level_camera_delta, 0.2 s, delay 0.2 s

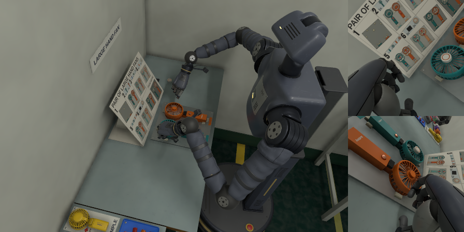R 98 1109 1096, -14 99 1, -34 -4 -94, 24, tips 16 20 106, 16 74 108, 7 44 74, -10 40 66, -21 39 60. L 29 1032 737, -3 100 2, 82 3 -57, 21, tips 17 -22 107, 17 -72 108, 6 -43 74, -10 -40 66, -21 -39 60. Base. Camera 1169, 4 76 64, 100 -6 0

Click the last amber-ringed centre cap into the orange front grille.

R469507587498514493501t500500500i500500500m500500500r500500500l500500500 L500500500500500500501t499500499i500500500m500500500r500500500l501500500 B500500500
